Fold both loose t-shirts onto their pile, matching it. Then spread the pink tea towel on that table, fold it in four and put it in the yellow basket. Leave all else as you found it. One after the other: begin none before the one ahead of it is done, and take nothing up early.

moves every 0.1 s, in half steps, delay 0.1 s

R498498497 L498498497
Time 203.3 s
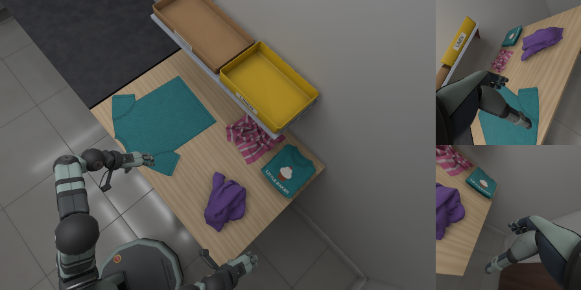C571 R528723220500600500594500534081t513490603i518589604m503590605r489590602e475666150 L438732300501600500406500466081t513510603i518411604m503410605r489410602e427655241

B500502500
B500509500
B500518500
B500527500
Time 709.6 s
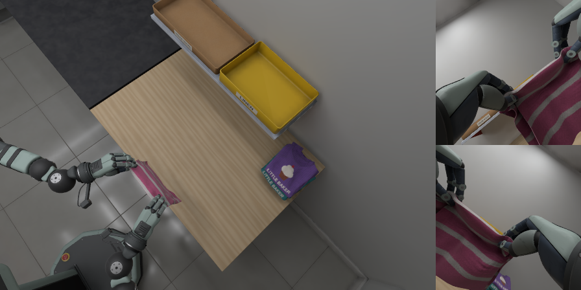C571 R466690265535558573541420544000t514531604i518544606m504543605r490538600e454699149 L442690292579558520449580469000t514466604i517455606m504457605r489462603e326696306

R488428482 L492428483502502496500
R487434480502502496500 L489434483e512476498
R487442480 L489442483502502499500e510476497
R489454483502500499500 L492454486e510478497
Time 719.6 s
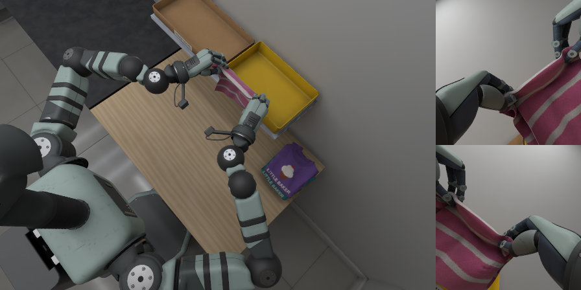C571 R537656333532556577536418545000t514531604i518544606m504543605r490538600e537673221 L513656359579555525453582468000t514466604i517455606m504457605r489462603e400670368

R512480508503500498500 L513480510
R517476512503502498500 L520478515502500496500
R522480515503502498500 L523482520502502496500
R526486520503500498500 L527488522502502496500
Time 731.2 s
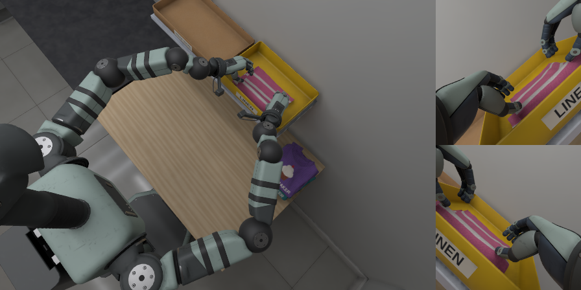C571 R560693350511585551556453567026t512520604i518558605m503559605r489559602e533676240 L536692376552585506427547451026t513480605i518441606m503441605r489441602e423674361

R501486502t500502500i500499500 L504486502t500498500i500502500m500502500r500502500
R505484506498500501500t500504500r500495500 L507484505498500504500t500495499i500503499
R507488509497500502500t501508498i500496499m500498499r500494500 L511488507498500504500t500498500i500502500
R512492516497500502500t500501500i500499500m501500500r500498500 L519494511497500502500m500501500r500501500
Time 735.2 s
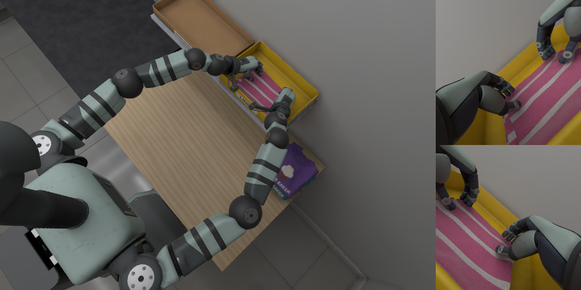C571 R569702360507589546558460570020t513523605i518556605m503556605r489556602e527675255 L547701384546589502424540448021t513477605i518444606m503444605r489443602e438673352

R496504495500502500500 L496504495
R498502497 L496504495
R496496498 L496496498
Rt500499500
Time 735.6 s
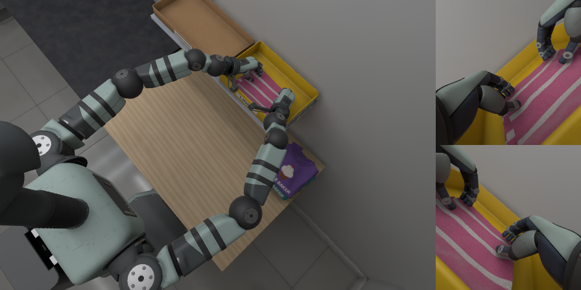C571 R569703360507589545559460570020t513524605i518556605m503556605r489556602e527675254 L547702384546589502424540448020t513476604i518444606m503444605r489443602e438674352

hold
R498498497
hold
hold
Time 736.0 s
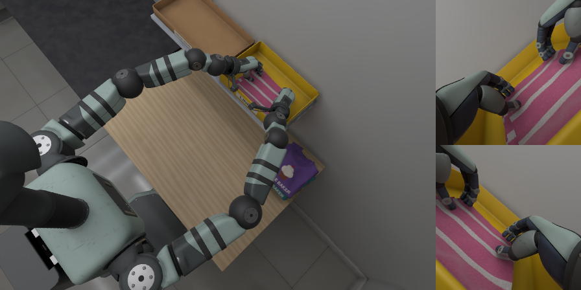C571 R569702360507589545559460570021t513523605i518556605m503556605r489556602e527675254 L547702384546589502424540448020t513477604i518444606m503444605r489443602e438673352

hold
L496498495
hold
R496500498
L496500498
R495502497
L496502495
R498502497
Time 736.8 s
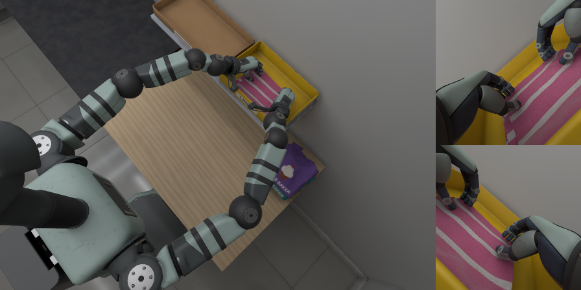C571 R569703360507589545559460570020t513523604i518556605m503556605r489556602e527675254 L547702384546589502424540448020t513477604i518444606m503444605r489443602e438674352

L498502497
R497502500 L499502498
R501502502 L500500500
R502502503 L501500502
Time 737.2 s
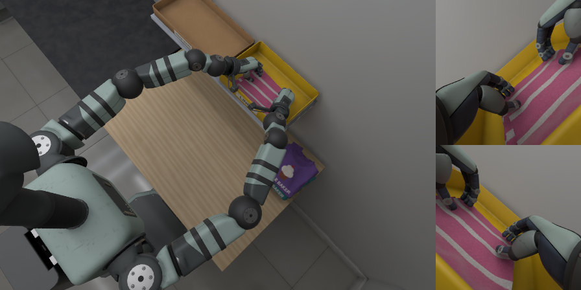C571 R569703360507589546559460570020t513523604i518556605m503556605r489556602e526675255 L547702384546589502424540448020t513476604i518444606m503444605r489443602e439673351

R502502503 L502502503
R504502505 L504502505t499502500
R504502505 L505502503
R505502503t499499500 L505500503
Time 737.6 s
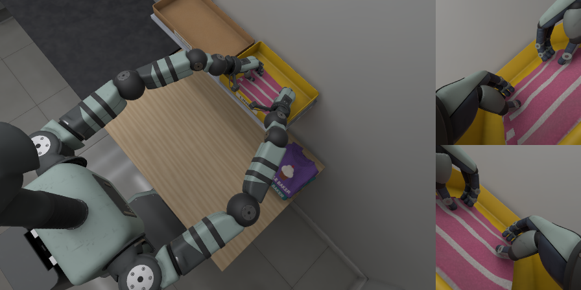C571 R570703361507589545559460570020t513524604i518556605m503556605r489556602e525674257 L549702385546589502424540448020t513476604i518444606m503444605r489443602e441673349

R507502505 L504500505
R505502506t499498500 L504502505
R504500505t499498501 L502502503
R502500503t499497501 L501502502
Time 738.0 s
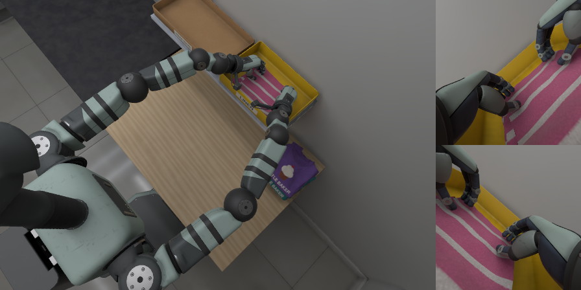C571 R572703363507589545559460570020t513524604i518556605m503556605r489556602e523673261 L550702387546589502424540448020t513477604i518444606m503444605r489443602e444671346

R503502500 L501502502t499502501
R503502500 L501502502
R501502502t499498500 L501504502
R501504502 L500504500
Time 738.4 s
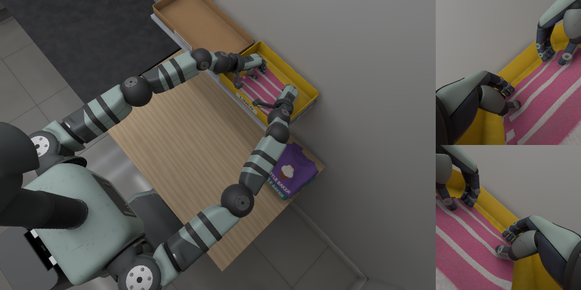C571 R573703364507589546559460570020t513523605i518556605m503556605r489556602e521672263 L551702388546589502425540448020t513477605i518444606m503444605r489443602e449669340

R500502500 L499502498
R499502498t498498500
hold
hold
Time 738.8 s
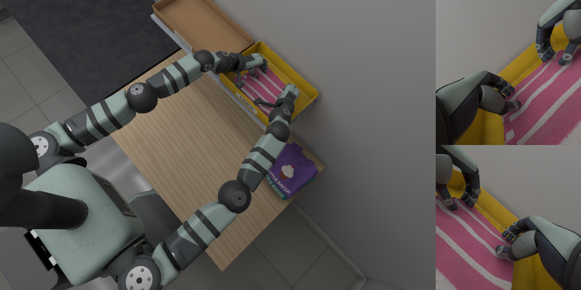C571 R573703364507589546559460570020t513523604i518556605m503556605r489556602e519671265 L552701388546589502425541448020t513477605i518444606m503444605r489443602e452668337

hold
Lt499502500
hold
Rt499499501
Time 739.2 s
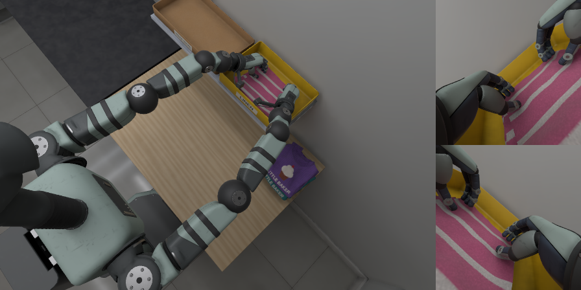C571 R573703364507589546559460570020t512523604i518556605m503556605r489556602e519671265 L552701388546589502425540448020t513477605i518444606m503444605r489443602e452668336

hold
R496498495 L493500495
R495488494 L492492496e488498517
R494474492502498499500t499497500i500501500m500501500r500501500 L489478493t499503500i500499500m500499500r500499500
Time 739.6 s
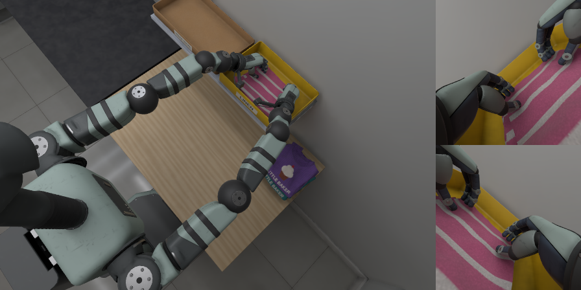C571 R573702364507589545559460570021t512523605i518556605m503556605r489556602e520671264 L552701388546589502424540448021t512478605i518444606m503444605r489443602e451668338

R488458489t500498500 L483462491
R482446484503500498500i500502500m500502500r500502500 L478448485502500496500t500502500i500497500m500498500r500498500
R474438477505500496500t501498499i500503500m500503500r500503500 L473438478503502495500t501501500m500497500r500498500
R472438474506500495500t501499499m500502500 L470436472505502493500i500498500r500498500
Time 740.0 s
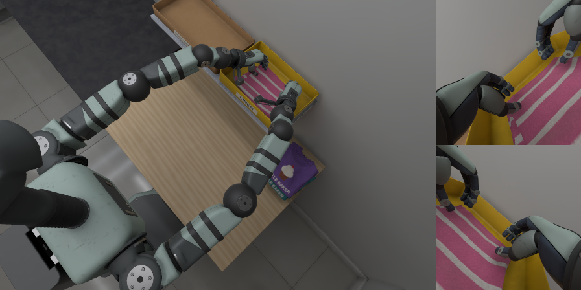C571 R572694362508588547558458570024t512521605i518557605m503558605r489558602e525668257 L550693387547588503425542448025t512480605i518442606m503442605r489442602e441663349

R473448473506500495500t501496500i500504500m500504501r500504500 L470446472505500493500t501503500i500496500m500496500r500496500
R473458473506500495500t500498500i500502500m500502500r500502500 L472456474504500492500t500502500i500498500m500498500r500498500
R475464471508500494500t500495500i500504500m500505500r500505500e518512465 L470462478505502491500t500505500i500496500m500496500r500495500e464504529
R474470470508500494500t500498500i500502500m500502500r500502500 L465466479507502492500t500502500i500499500m500499500r500499500
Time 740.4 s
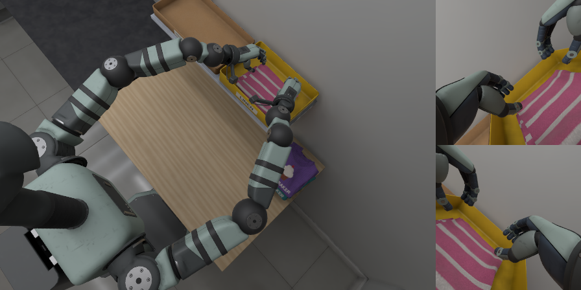C571 R566682356512585552556451567032t513517604i518561605m503562605r489562602e530668248 L543681381553585506428548451032t513483605i518438606m503438605r489438602e430661356

R474474467509500493500t500495500i500505500m500504500r500505500 L461472480507500492500t500504500i500496500m500496500r500496500
R473474463509498493500t500498500i499502500m500501500r500502500 L458472480507500489500t500501500i500499500m500499500r500499500
R475478459508498494500t500495500i499504500m500504500r500504500 L457476481507500489500t500504500i500496500m500496500r500496500
R475480459508500494500t500498500i500501500m500502500r500501500 L457478481505500491500t500502500i500499500m500499500r500499500
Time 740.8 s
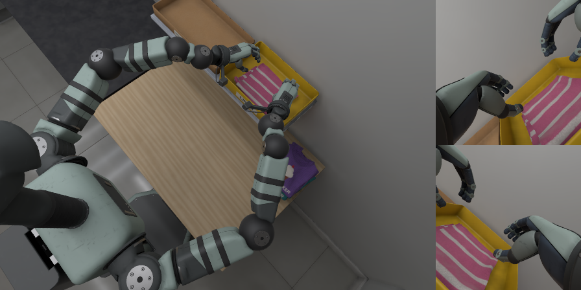C571 R561677350516581557553445564038t512514604i518565605m503565605r489566602e534670238 L536676378558581510431555453037t513485605i518436606m503436605r489435602e420661362

R473482460508500494500t500495500i500504500m500505500r500504500 L457482481505500491500t500505500i500496500m500496500r500496500
R473486460509500493500t500498500i500502500m500502500r500502500 L455484479505500491500t500502500i500499500m500499500r500499500
R469488458509500493500t500496500i500505500m500504500r500505500e508520458 L451488477505500491500t500504500i500495500m500496500r500496500
R468490456509500493500t500499500i500502500m500501500r500502500 L450488476507500489500t500501500i500498500m500498500r500498500
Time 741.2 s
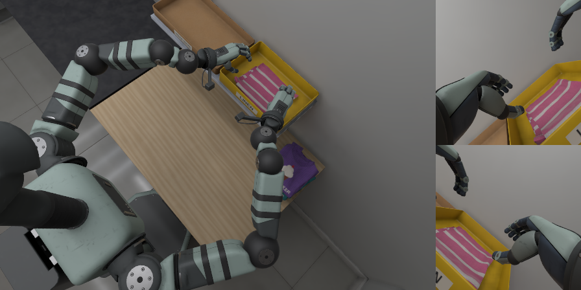C571 R555673341521575562550437560047t512510604i518569605m503569605r489570602e536673228 L526672373564576514436562456045t512489605i518432606m503432605r489432602e409662366

R465488453509500493500t500496500i500504500m500504500r500504500 L449490474507500489500t500504500i500495500m500495500r500495500e456516512
R464490452509500493500t500498500i500502500m500502500r500501500 L446490471508500491500t500502500i500499500m500498500r500498500e455518510
R465492449509498493500t500495500i500505500m500505500r500504500 L445490470507502489500t500505500i500496500m500496500r500496500
R463492447511498491500t500498500i500502500m500502500r500502500 L445490470507502489500t500502500i500498500m500498500r500498500
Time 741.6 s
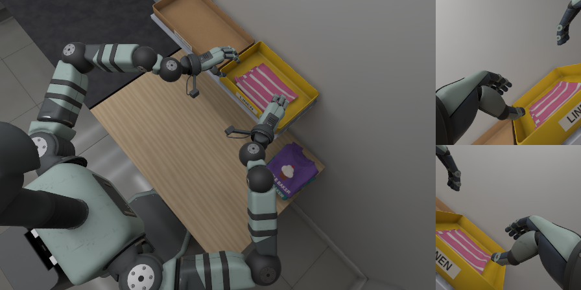C571 R549671332525570567546431556053t512507604i518572605m503572605r489572602e537675217 L516670368569571518440569459051t512492605i518429606m503429605r489428602e398665368

R461494447511500491500t500495500i500504500m500505500r500505500 L442494469507500489500t500505500i500495500m500495500r500495500
R461496447509500493500t500498500i500502500m500502500r500502500 L441494468507500489500t500503500i500498500m500498500r500498500
R462496449508500494500t500495500i500505500m500505500r500505500e494512454 L444496468508500491500t500505500i500495500m500495500r500495500
R467498455508500494500t500497500i500502500m500502500r500502500 L452498472507500492500i500497500m500497500r500497500
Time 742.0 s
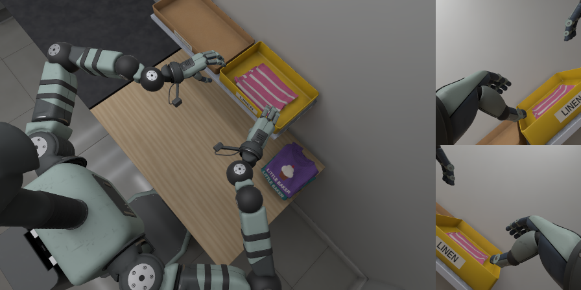C571 R541670321529563572541424550061t512503605i518576606m503576605r489577602e536677205 L504669362574564521446575463060t512497605i518425606m503425606r489424602e387667368

R475498466506500495500t501495500i500504500m500505500r500505500 L464498480505500493500t500505500i500495500m500495500r500495500
R484500477t501493500i500506500m500507500r500507500 L474498487502500496500t500508500i500493500m500493500r500493500
Rt500491499i500509499m500510500r500507500 Lt500509499i500493500m500490500r500490500
R496500498t500493499i500507499r500508500 Lt501508498i500493498m500491499r501494500
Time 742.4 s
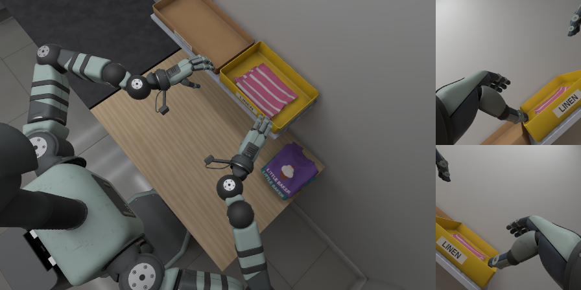C571 R537670315530560574539421547079t513493604i518585605m503585605r489585602e535677200 L497669358577560523449578465079t512506604i518415606m503415606r489415602e382668368

Rt500496499i500504499 Lr500495500
hold
L498498497t500501500r500498500
R498496497502500499500
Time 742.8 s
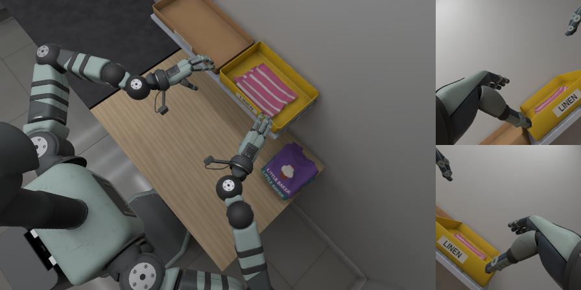C571 R537670315530560574539421548081t513490603i518589604m503589605r489590602e535677201 L498669358577560523449578465081t513511603i518415605m503410605r489410602e382668368

R499498496 L498500497
R500502497 L499502498
hold
hold
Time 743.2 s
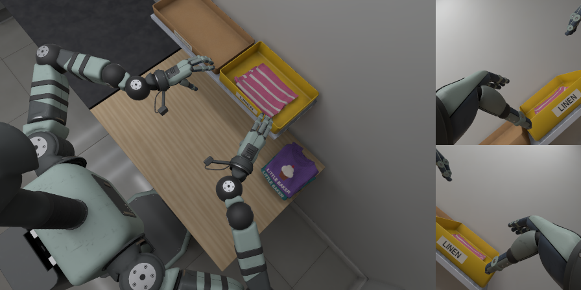C571 R537670315531559574539421547081t513489603i518589604m503589605r489590602e535678200 L497669358577560523449578465081t513511603i518415605m503410605r489410602e382668368

hold
hold
hold
hold
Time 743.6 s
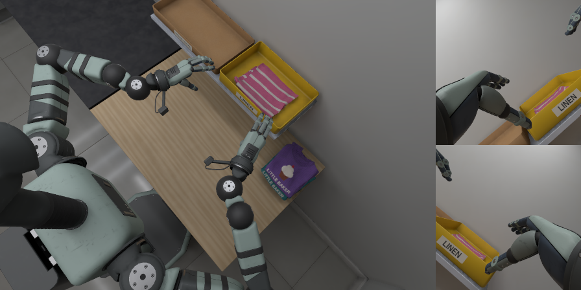C571 R537670315531559574539421547081t513489603i518589604m503589605r489590602e535678200 L498669358577560523449578465081t513511603i518415605m503410605r489410602e382668368

hold
hold
hold
hold
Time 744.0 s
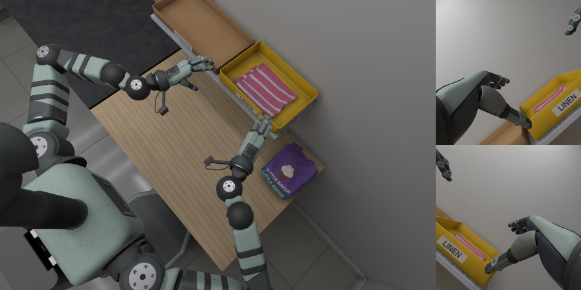C571 R537670315531559574539421547081t513489603i518589604m503589605r489590602e535678200 L498670358577560523449578465081t513511603i518415605m503410605r489410602e382668368

done
